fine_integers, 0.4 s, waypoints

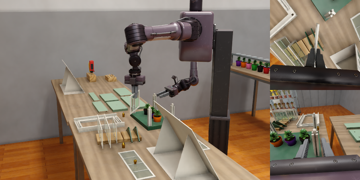R 294 -277 128, 78 56 -26, 59 -81 0, 34. L 372 154 241, 0 0 -100, -99 13 0, 3. Base. Camera -29 1832 732, 22 -94 -26, -97 -23 -1
29361,-27689,12825,-21292,-6917,-16278,3422,37191,15438,24071,-20654,23609,1,317,0,0,0

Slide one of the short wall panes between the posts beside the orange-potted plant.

29358,-27705,12790,-21292,-6914,-16275,3422,30688,7871,27367,-15039,27598,-33,0,-5,3,-2
